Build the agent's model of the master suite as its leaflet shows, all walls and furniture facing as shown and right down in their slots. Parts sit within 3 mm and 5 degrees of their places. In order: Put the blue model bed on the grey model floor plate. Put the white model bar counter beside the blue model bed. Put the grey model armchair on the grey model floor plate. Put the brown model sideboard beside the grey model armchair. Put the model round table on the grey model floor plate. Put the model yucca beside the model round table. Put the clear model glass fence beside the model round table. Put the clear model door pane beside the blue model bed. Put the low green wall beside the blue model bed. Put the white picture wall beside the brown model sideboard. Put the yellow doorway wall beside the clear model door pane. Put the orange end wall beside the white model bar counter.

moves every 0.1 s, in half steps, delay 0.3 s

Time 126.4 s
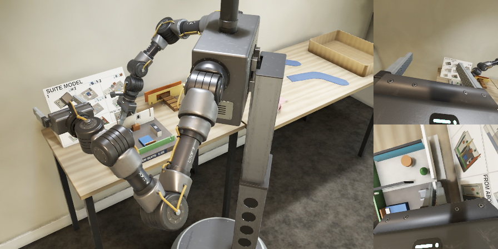C537 R414783627464590476445500584006e476681675 L400653476435507576576506564110e481697414

R501512501
R501512501499500501500
R500508500
hold
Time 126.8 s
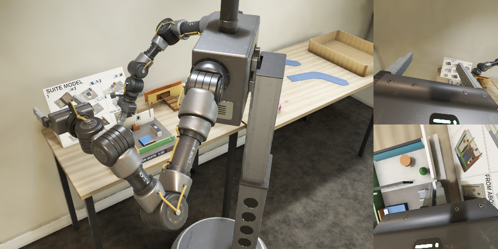C537 R414785627463590476445500583006e477682675 L400653476435507576576506564110e481697414

hold
hold
R500504500500500500510
hold
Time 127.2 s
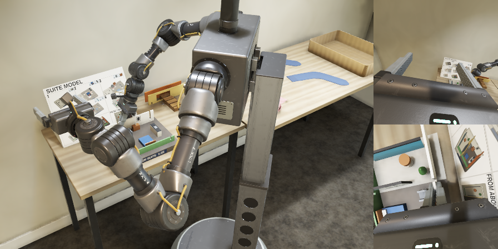C537 R414786627463589475445500583006e477683675 L400653476435507576576506564110e481697414

hold
hold
hold
hold
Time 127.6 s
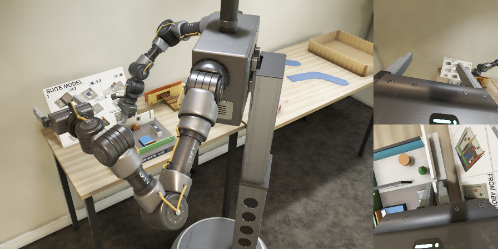C537 R414787627463589475445500583016e477683675 L400653476435507576576506564110e481697414

hold
R500480500
R500460503500502500500
R501438507500512500500
R508432514500526500500
R518442535500542500500
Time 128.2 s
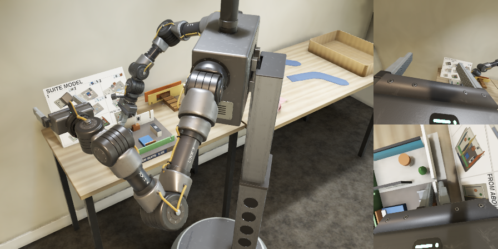C537 R414786627463589475445500583016e477683675 L400653476435507576576506564110e481697414

R533464558500552500503
R542484574501558499500
R544494578500560500504e538496533
R542500574499560499500
